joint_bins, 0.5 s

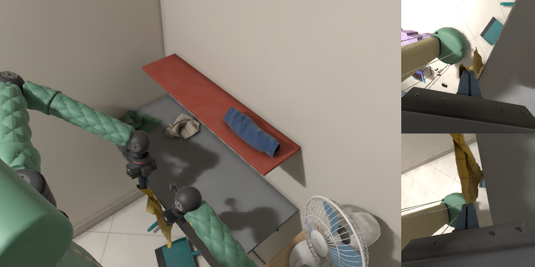R joints 51 16 -79 120 -113 88 4, 437 193 101, -21 30 -93, 98 7 -20, 2. L joints 87 86 -114 134 89 -66 -42, 425 387 103, -19 -27 -94, 98 5 -21, 2. Torso joints 752. Base. Camera 208 -330 1164, 39 57 -72, 82 -57 0

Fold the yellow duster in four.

131 131 114 123 81 114 117 0 114 124 126 124 75 169 139 0 128 128 128 128
